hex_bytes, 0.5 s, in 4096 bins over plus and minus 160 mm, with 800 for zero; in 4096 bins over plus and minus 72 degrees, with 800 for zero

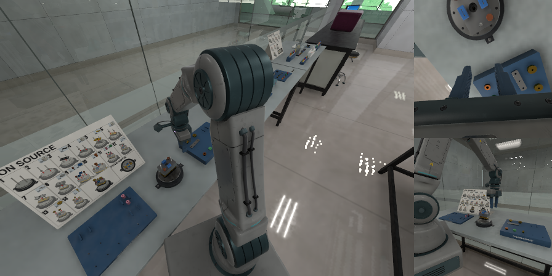R -115 529 469, -3 100 -1, -48 -1 88, 36. Base. Camera 698, 0 71 70, 100 0 0

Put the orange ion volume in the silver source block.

4D583B9147EF7E1A2DAC6800800800
